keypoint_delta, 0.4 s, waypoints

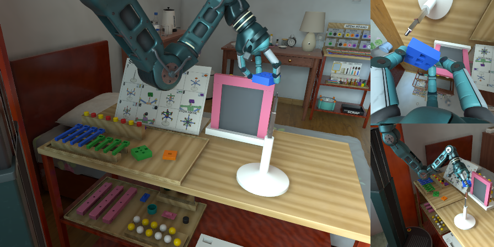R 226 218 838, 34 90 29, -65 0 76, 41, tips 0 -63 154, 10 6 154, -10 6 153. Base. Camera 1340, 1 42 91, 100 -3 0

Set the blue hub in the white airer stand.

R534501472493498509515498488t500523499i494496497m507496496 B500500500
